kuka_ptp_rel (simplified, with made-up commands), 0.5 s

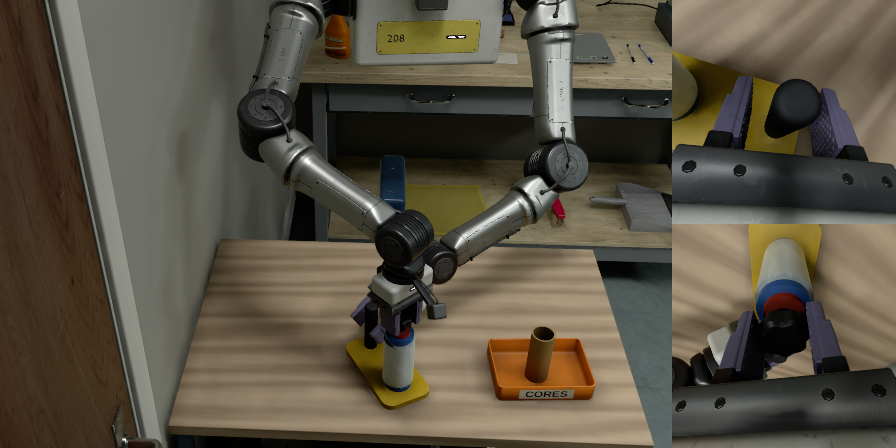R joints 71 18 -92 66 -104 76 -167, 611 -99 1028, 0 0 -100, 61 -80 0, 38. L joints 36 6 -75 69 -152 19 11, 515 -145 926, 46 -73 -51, -84 -54 0, 50. Torso joints 549. Base. Camera 1683 -249 2004, -81 3 -58, 4 100 -1

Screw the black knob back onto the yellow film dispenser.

R: GRIP(31.5)
L: PTP_REL {A1 -0.17, A2 -0.11, A3 0.22, A4 0.07, A5 -0.56, A6 0.27, A7 -0.04}
L: GRIP(19.9)
